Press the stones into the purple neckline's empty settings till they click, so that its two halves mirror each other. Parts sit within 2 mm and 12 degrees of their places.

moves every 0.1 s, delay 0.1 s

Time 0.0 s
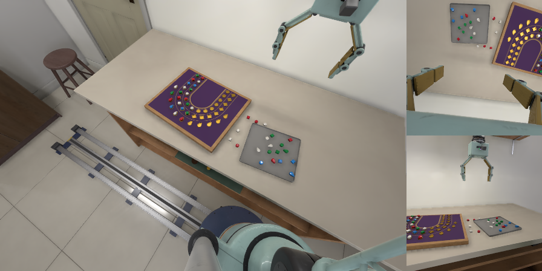C562 R586594368500600500413500549176e565443272

hold
B500500503
B500500510
B500500521
B500500532
B500500542
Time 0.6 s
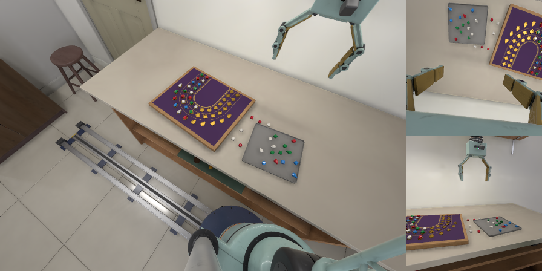C562 R586594368500600500413500549176e565443272

B500500551
B500500559
B500500567
B500500572
B500500577
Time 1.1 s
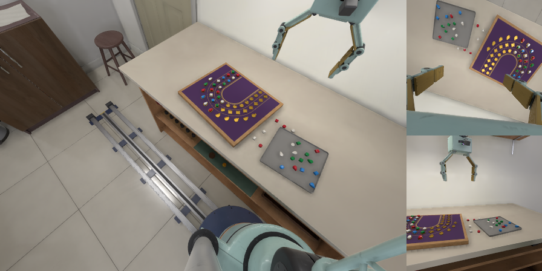C562 R586594368501600500413501550176e565443272

B500500580
B500500581
B500500581
B500500580
B500500578
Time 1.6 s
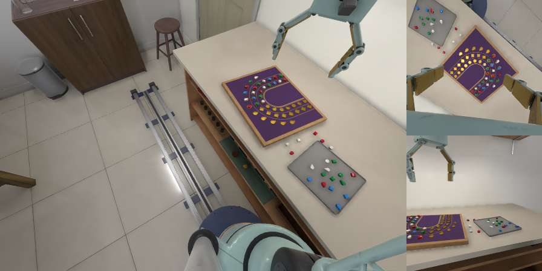C562 R586594368501600499413501549176e566443272

B500500573
B500500567
B500500561
B500500554
B500500545
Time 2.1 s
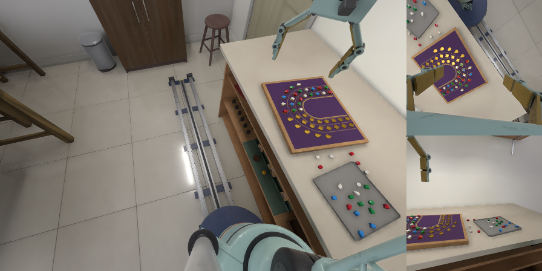C562 R586594368501600499413501549176e566443272

B500500534
B500500523
B500500513
hold
hold
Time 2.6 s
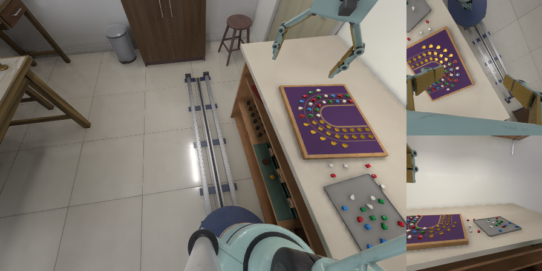C562 R586594368501600500413501549176e565443272

hold
hold
hold
R511499498500505500500
R524499496500512500500
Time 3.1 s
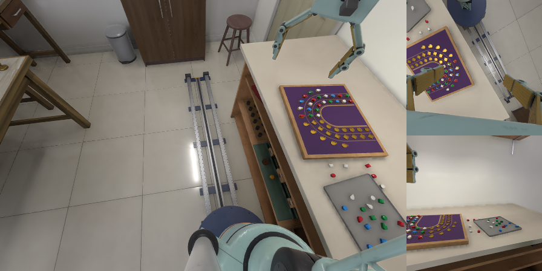C562 R587594367500600500414500552176e566443272

R538498494500518500500
R545497493500522500500
R551496492500524499500
R555496492500526499500
R556497492500527499500
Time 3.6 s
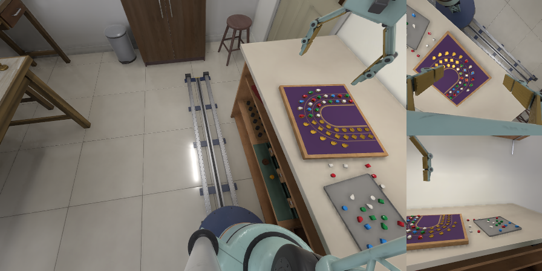C562 R611592364499600501442499582176e575444271

R557497491499527498500
R554497491499526498500
R551498492499524498500
R545498493499521498500
R537498495499518497500
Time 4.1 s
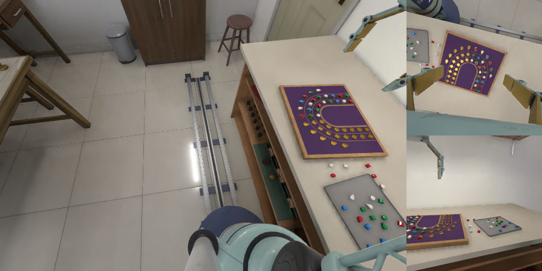C562 R641591359498600500488500599176e587447272

R526498496500513497500
R517499497500508498500
R508499499
hold
hold
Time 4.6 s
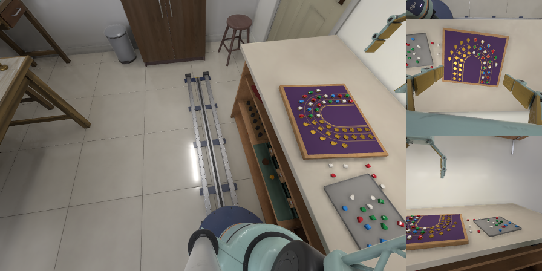C562 R647590358499600500499500600176e590447273

hold
R500500500500500499500
B495497500
B487490500
B478482500
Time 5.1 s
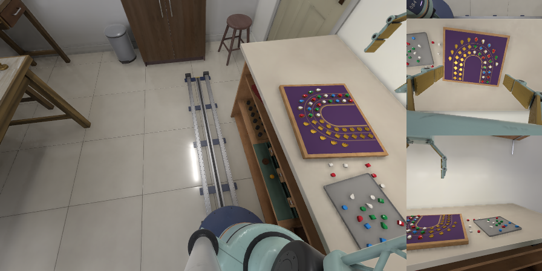C562 R647590358500600500498500600176e589447274

B470476499
B462470500
B456465500
B452461500
R500500500 B449459499
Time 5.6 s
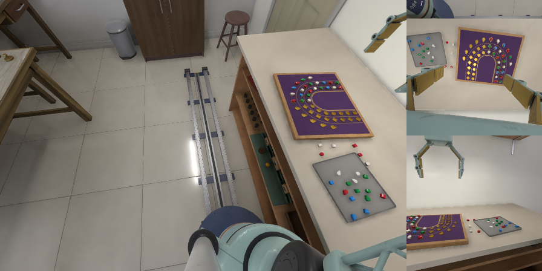C562 R647590358500600500498500600176e589447276

B447458499
B447458500
B449460500
B452462500
B458466500
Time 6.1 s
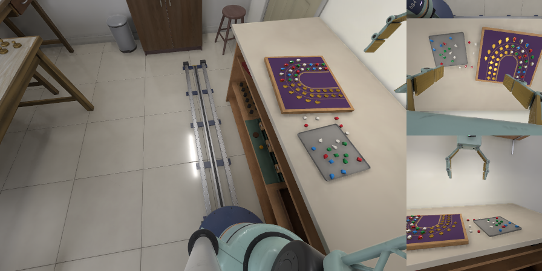C562 R647590358500600500498500600176e589447276

B464471500
B472478499
B480484499
B489491500
hold
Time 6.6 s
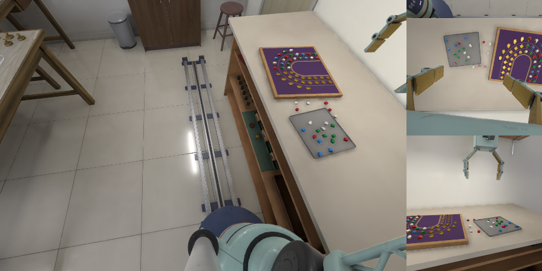C562 R647590358500600501498499600176e589447273

hold
hold
hold
hold
R498510496500502500460
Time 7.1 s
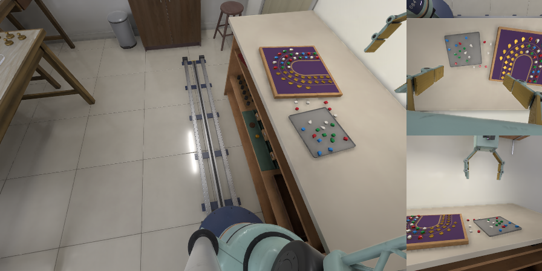C562 R647590358500600500498500600176e589447272

R495520492500505500460
R493532489500507500460
R491539488500508500460
R492546488500509500460
R492549489500510500460
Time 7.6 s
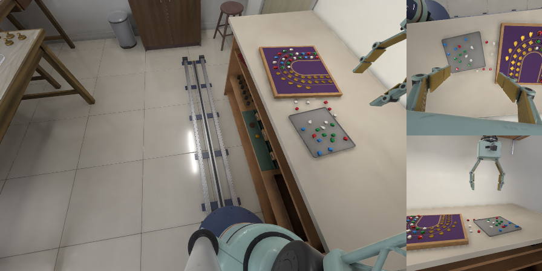C562 R643608353500600500511500599130e592449276

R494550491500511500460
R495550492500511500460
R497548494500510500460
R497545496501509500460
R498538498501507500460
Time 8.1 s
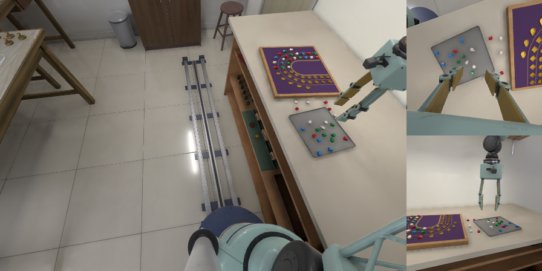C562 R641636349500600500531500595050e600457288

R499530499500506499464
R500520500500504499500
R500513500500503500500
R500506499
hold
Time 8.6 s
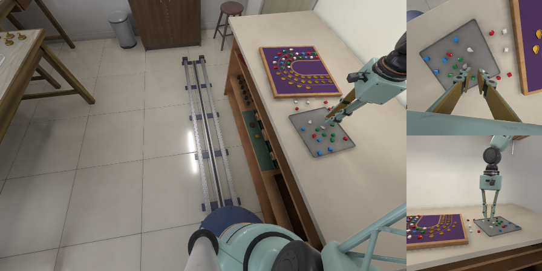C562 R641645349500600500537500593022e604462294

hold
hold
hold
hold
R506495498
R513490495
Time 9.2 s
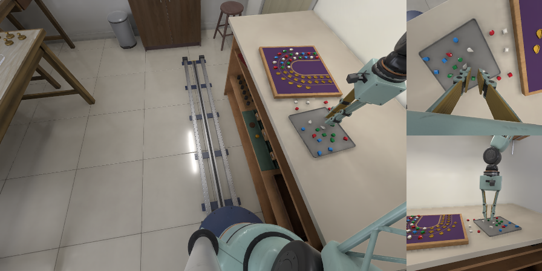C562 R642644348500600500537500593022e604461293

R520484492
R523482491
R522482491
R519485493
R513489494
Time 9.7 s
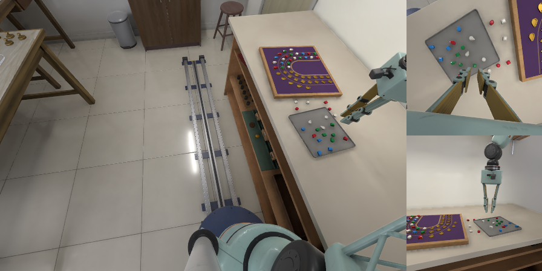C562 R652635344499600501537500593022e607458286

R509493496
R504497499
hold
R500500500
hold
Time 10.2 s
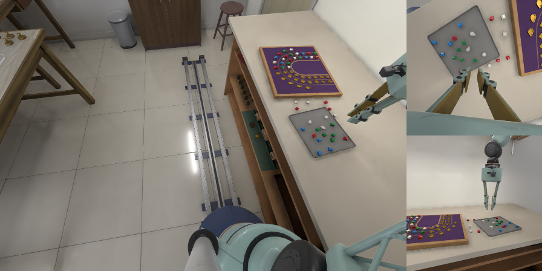C562 R655633343500600500537500593022e607458285

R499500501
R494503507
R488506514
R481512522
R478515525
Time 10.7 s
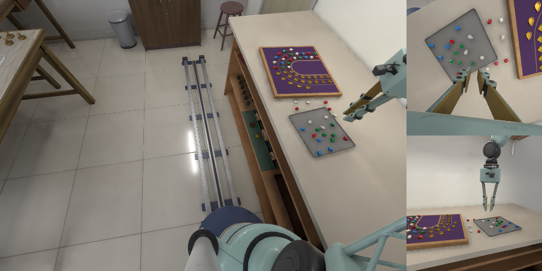C562 R650636349500600500537500593022e606460289

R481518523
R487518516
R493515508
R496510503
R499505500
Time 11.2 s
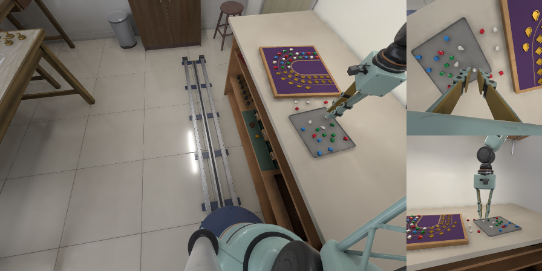C562 R644644356500600499537501593022e605464298

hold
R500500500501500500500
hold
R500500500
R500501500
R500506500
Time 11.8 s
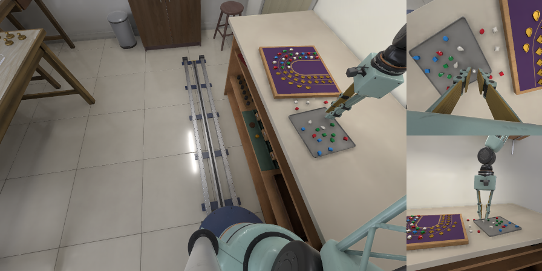C562 R644644356500600500537500593022e605464298

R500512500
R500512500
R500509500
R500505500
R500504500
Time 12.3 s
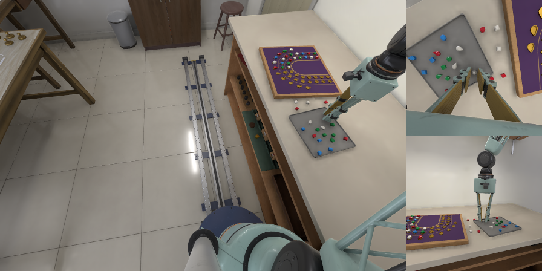C562 R644649356500600500537500593022e607467301

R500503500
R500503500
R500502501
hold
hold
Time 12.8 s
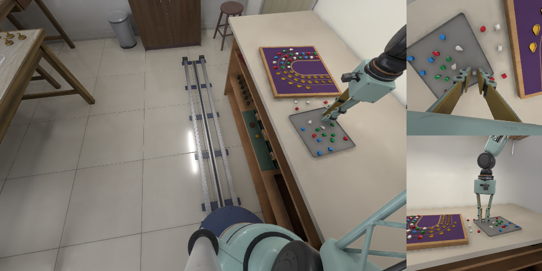C562 R644650356500600500537500593022e608467301

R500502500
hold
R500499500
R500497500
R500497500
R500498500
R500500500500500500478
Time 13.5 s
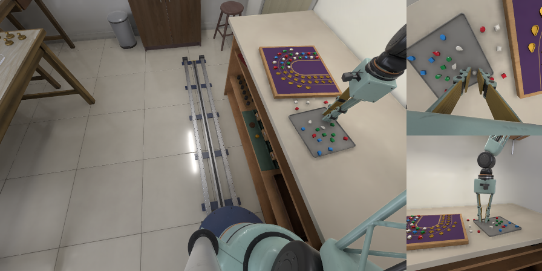C562 R644649356500600500537500593022e607467301

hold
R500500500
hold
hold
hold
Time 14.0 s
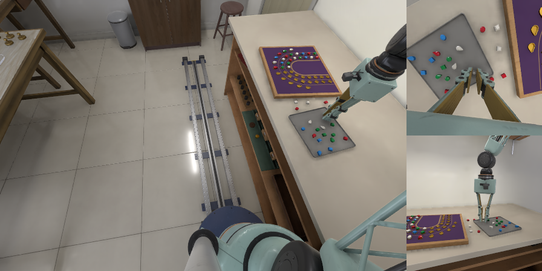C562 R644649356500600500537500593013e607467300

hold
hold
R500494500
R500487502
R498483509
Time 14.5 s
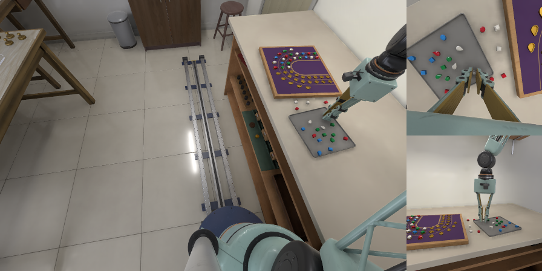C562 R644648356500600500537500593012e606465299

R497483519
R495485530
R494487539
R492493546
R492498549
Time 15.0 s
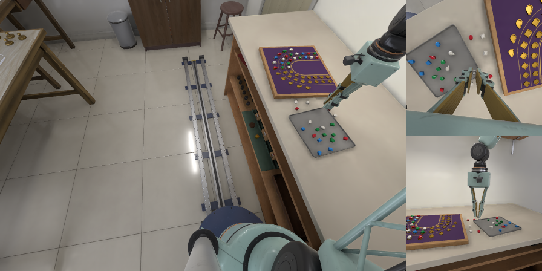C562 R641639370500600499537501593012e602467304

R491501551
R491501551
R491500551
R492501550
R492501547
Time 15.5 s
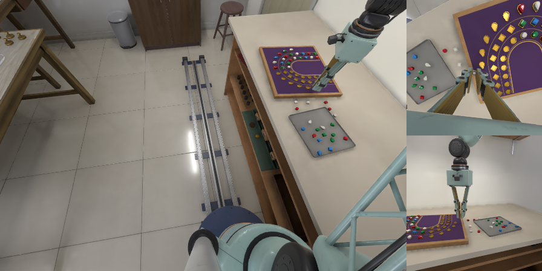C562 R636639400500600498537501593012e599477319

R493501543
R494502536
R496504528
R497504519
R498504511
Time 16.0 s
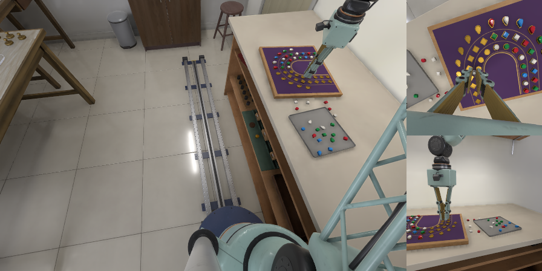C562 R633640416500600499537501593012e597486329

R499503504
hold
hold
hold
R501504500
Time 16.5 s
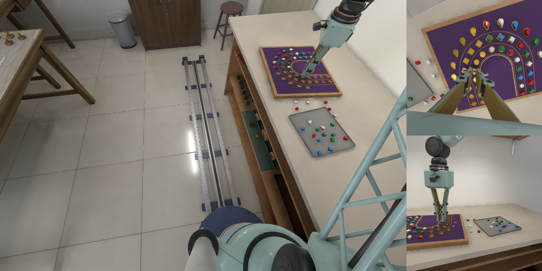C562 R633641418500600500537499593012e597486329

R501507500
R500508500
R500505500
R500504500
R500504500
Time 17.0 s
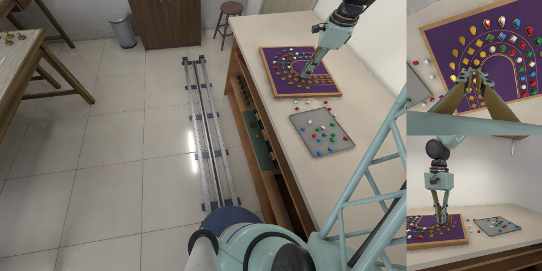C562 R633644418500600500537500593012e598488331

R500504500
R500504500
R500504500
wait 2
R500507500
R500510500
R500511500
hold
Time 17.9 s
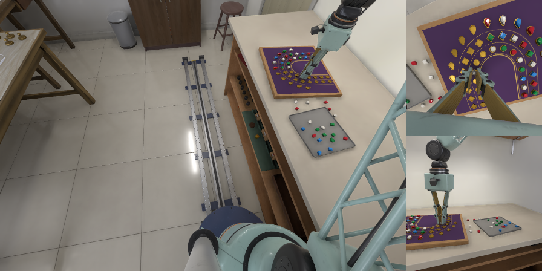C562 R633645419500600501537499593011e598488331

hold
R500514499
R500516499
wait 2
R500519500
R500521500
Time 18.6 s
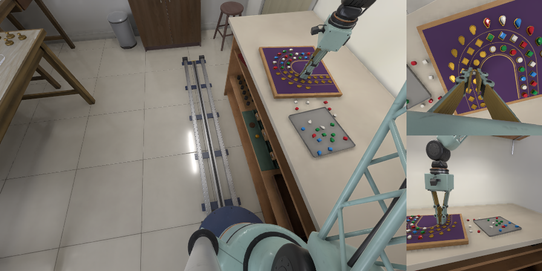C562 R633645419500600501537499593011e598488332

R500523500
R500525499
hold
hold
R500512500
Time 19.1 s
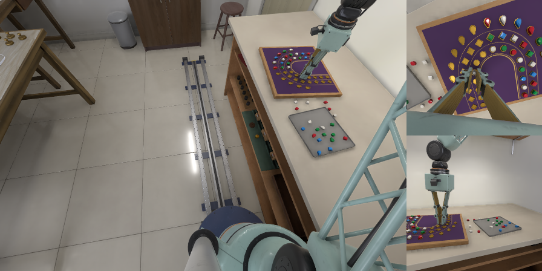C562 R633645419500600501537499593011e599488332

R500502500499500500510
R500500500500500500508
hold
hold
R500499500
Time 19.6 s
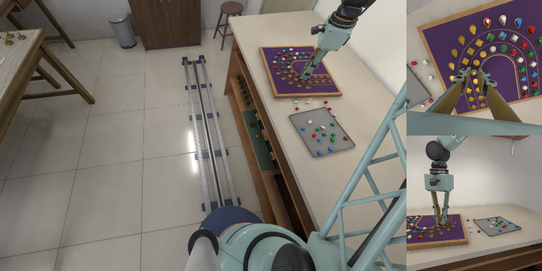C562 R633645418500600500537500593020e598488331

R500493500
R500488498500499500500
R501485490500496500500
R502486481500493500500
R504490469500489500500
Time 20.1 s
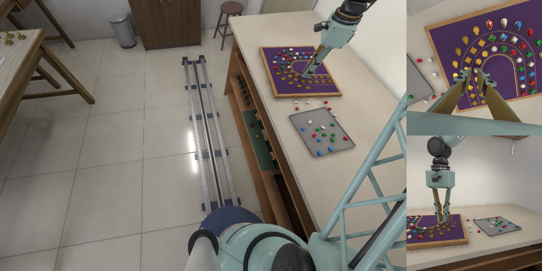C562 R633639414500600501532499595020e597483326

R505496460499487500500
R506500454499486500500
R506500450499486500500
R506500448499486500500
R506500449498486500500
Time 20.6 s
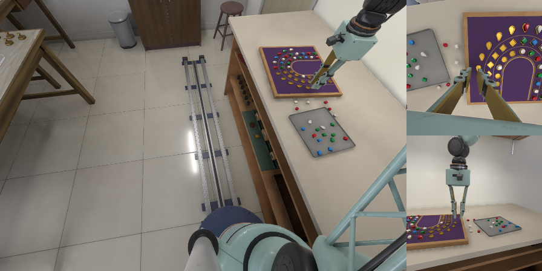C562 R637638387501600502504498600020e599471312

R507500449498485500500
R507500449498485500500
R506500449498486500500
R506501449498486500500
R507502449498486500500
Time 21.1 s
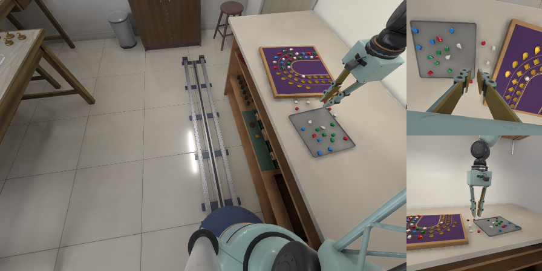C562 R640639363501600503480498598020e601462297

R507505449497486500500
R506508452497486500500
R505511456498486500500
R505511464498487500500
R504510472498490500500
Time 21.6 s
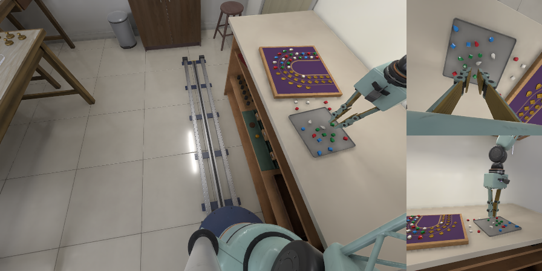C562 R643643338500600502455498589020e605458287

R502507482498493500500
R501505489498496500500
R501503496498498499500
hold
hold
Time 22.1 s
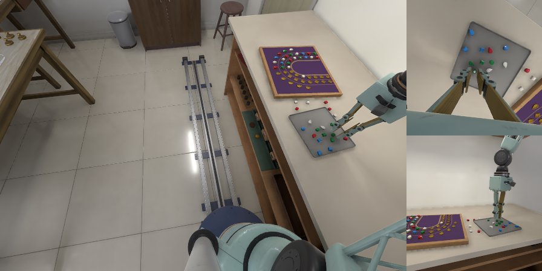C562 R644645333500600501449500586020e607458286

hold
hold
hold
R500505501
R500510501
R500512501
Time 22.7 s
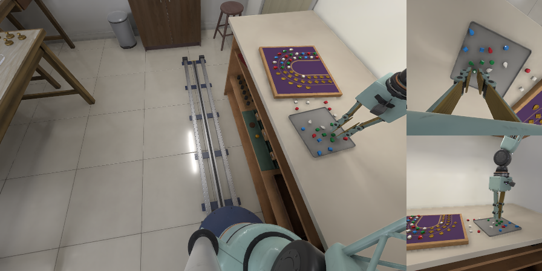C562 R644646333501600500449500586020e608460288

R500508500
R500504500
hold
hold
R500500500500500500480
hold
